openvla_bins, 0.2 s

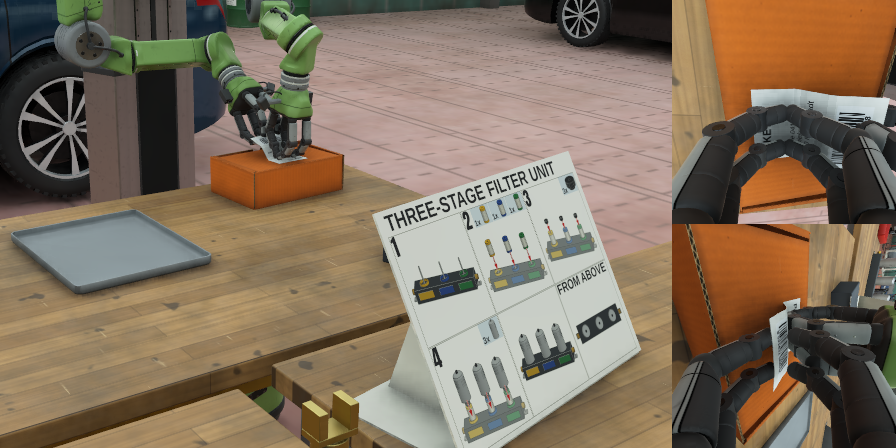R -149 -196 1997, 50 78 -37, 41 -59 -69, 9, tips 19 -14 145, 18 11 145, -18 10 145, -18 -14 146. L -107 -150 1960, -14 90 42, -64 -41 65, 0, tips 18 7 143, 18 -3 143, -18 -4 142, -18 6 143. Base. Camera 602, 3 -94 -33

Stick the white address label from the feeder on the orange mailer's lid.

127 127 129 128 128 128 13 128 129 128 128 127 128 128 127 128 128 129 128 128 129 128 128 128 128 1 128 123 124 128 135 120 128 135 121 128 120 120 128 128 128
